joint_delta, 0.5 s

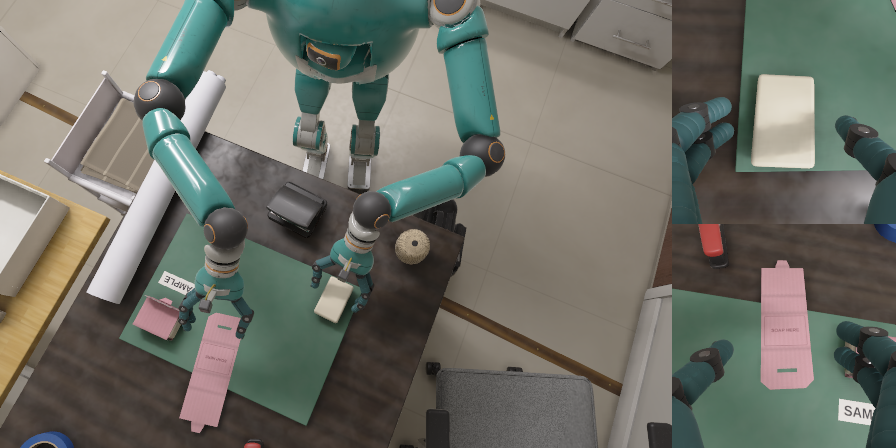R joints 107 42 -65 62 -130 71 -40, 787 -159 979, 68 -13 -73, -9 -99 9, 84, tips 0 -51 145, 12 50 147, -12 50 147. L joints 83 40 -42 90 -136 76 -53, 681 71 896, 60 -20 -78, -32 -95 0, 85, tips 0 52 146, 12 -50 147, -12 -50 147. Torso joints 409. Base. Camera 813 76 1919, -27 -3 -96, -13 99 1

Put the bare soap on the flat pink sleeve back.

R500500500500500500500501t500500500i500500500m500500500 L487485485473482468497501t500500500i500500500m500500500 B500500500
